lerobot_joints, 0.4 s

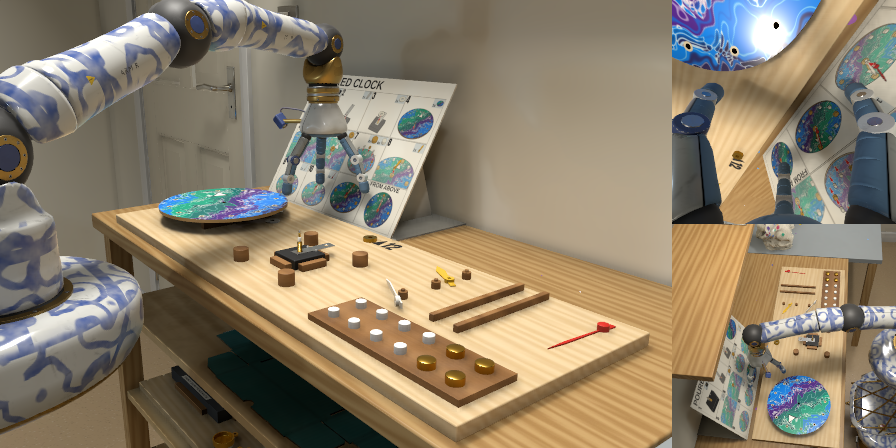R joints -24 63 -17 39 13 83 14, 655 189 82, -4 -6 -100, 100 -1 -4, 142, tips 0 -80 147, 70 40 147, -70 40 147. Torso joints 490. Base. Camera -53 -805 355, 57 77 -28, 80 -60 -1
{"j1.pos": -24.1, "j2.pos": 62.7, "j3.pos": -17.0, "j4.pos": 38.6, "j5.pos": 12.6, "j6.pos": 83.3, "j7.pos": 14.1, "grip.pos": 100, "thumb_x.pos": 0.0, "thumb_y.pos": -80.0, "thumb_z.pos": 147.0, "index_x.pos": 69.8, "index_y.pos": 40.4, "index_z.pos": 147.0, "middle_x.pos": -69.7, "middle_y.pos": 40.5, "middle_z.pos": 147.2, "t1.pos": 490.2, "forward.pos": 0.0, "left.pos": 0.0, "turn_left.pos": 0.0}

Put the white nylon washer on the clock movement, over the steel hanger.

{"j1.pos": -23.9, "j2.pos": 56.7, "j3.pos": -14.2, "j4.pos": 49.2, "j5.pos": 12.2, "j6.pos": 79.1, "j7.pos": 3.4, "grip.pos": 79, "thumb_x.pos": 0.0, "thumb_y.pos": -65.1, "thumb_z.pos": 146.5, "index_x.pos": 53.8, "index_y.pos": 31.2, "index_z.pos": 146.6, "middle_x.pos": -54.2, "middle_y.pos": 31.3, "middle_z.pos": 146.9, "t1.pos": 490.2, "forward.pos": 0.0, "left.pos": 0.0, "turn_left.pos": 0.0}
